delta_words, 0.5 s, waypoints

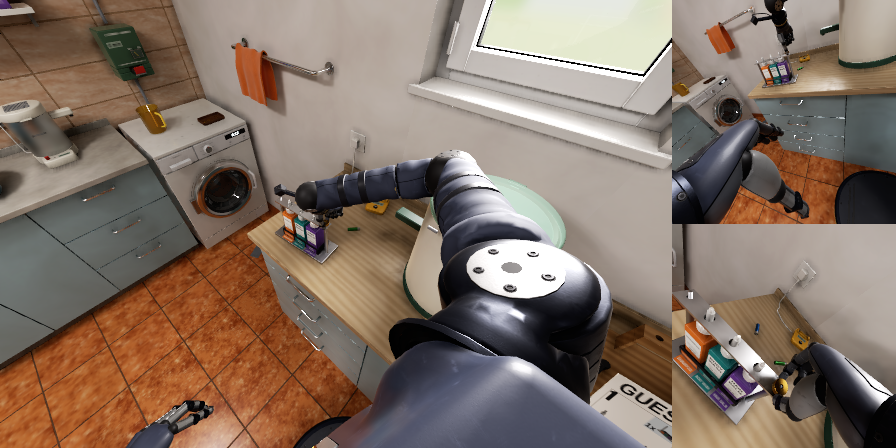R -34 603 571, 0 100 0, 40 0 92, 11, tips 12 28 124, 16 64 125, 7 45 69, -10 42 62, -21 41 56. L -263 631 20, 33 94 7, -7 10 -99, 96, tips 15 12 123, 21 -106 124, 4 -106 125, -13 -107 122, -28 -104 102. Base. Head -44 47. Camera 777, 0 73 68, 100 0 0

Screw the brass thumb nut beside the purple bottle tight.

R left 1 tipaway 0 close 1t488502500i513499500m500500499r500500500l500500499 L right 0
